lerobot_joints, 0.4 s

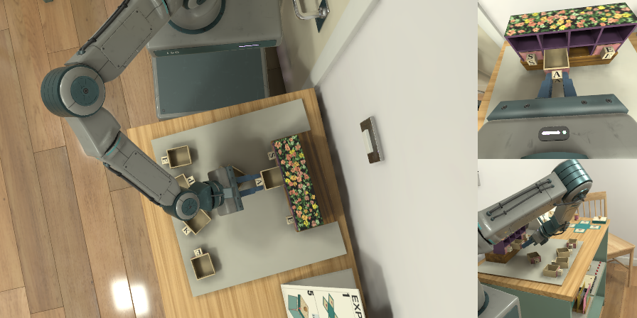R joints 45 64 53 104 8 46 67, 530 117 874, -15 80 -58, 98 18 0, 20. Torso joints 515. Camera 559 80 2214, -7 0 -100, 9 100 -1
{"j1.pos": 44.6, "j2.pos": 63.8, "j3.pos": 53.0, "j4.pos": 103.9, "j5.pos": 8.2, "j6.pos": 45.6, "j7.pos": 67.4, "grip.pos": 18, "t1.pos": 515.0}

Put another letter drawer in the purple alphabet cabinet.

{"j1.pos": 42.6, "j2.pos": 63.7, "j3.pos": 53.4, "j4.pos": 105.3, "j5.pos": 9.2, "j6.pos": 42.8, "j7.pos": 68.1, "grip.pos": 17, "t1.pos": 515.0}
